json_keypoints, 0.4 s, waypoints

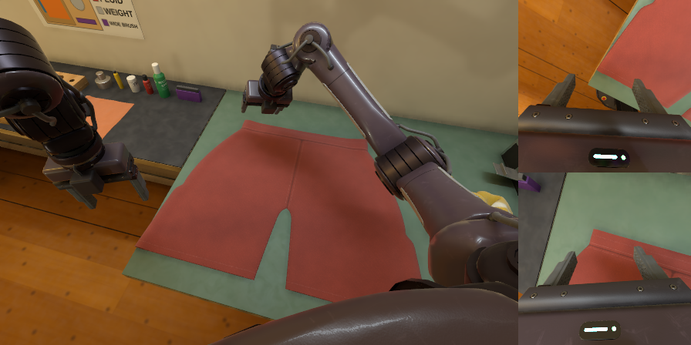R 675 -231 108, 52 2 -85, -22 -96 -16, 86. L 464 139 154, 0 0 -100, -16 -99 0, 86. Base. Head -20 52. Camera 127 -26 569, 57 -21 -79, -34 -94 0
{"right": {"points": [612.6, -233.8, 209.8, 687.0, -180.3, 115.9, 663.9, -282.4, 99.3]}, "left": {"points": [464.1, 138.3, 273.6, 455.4, 86.3, 153.4, 472.2, 191.4, 153.8]}, "base": [0.0, 0.0, 0.000], "head": [-0.350, 0.908]}

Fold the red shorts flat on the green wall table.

{"right": {"points": [661.3, -219.9, 200.0, 722.8, -184.7, 93.8, 689.6, -264.6, 83.8]}, "left": {"points": [451.7, 132.9, 232.5, 437.0, 91.2, 112.7, 466.6, 173.4, 112.4]}, "base": [0.1, 0.0, 0.000]}
